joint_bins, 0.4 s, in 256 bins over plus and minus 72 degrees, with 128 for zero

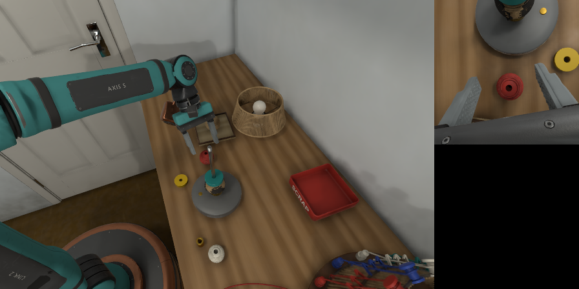R joints -44 -4 112 -26 83 -64, 492 280 906, 18 -42 -89, -92 -40 0, 70. Camera 518 -183 1441, 2 65 -76, 99 -12 -7

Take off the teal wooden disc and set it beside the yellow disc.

139 120 129 127 130 115 161
